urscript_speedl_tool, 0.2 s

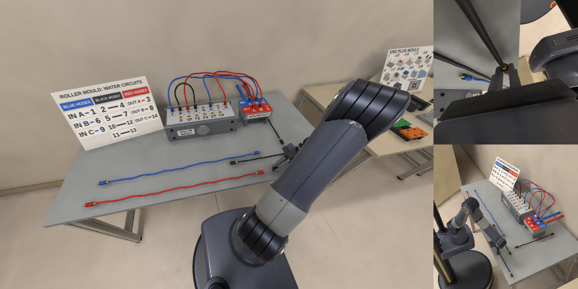R 278 592 346, -67 72 -19, 26 -1 -97, 15. Base. Head -11 50. Camera 1425, 0 77 64, 100 0 0

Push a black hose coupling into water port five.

speedl(in_tool([-0.135, -0.028, -0.092, -0.25, 0.40, -0.28]), a=5)
rq_move(255)
set_base([0.000, 0.000, 0.00])
set_head([0.00, 0.00])
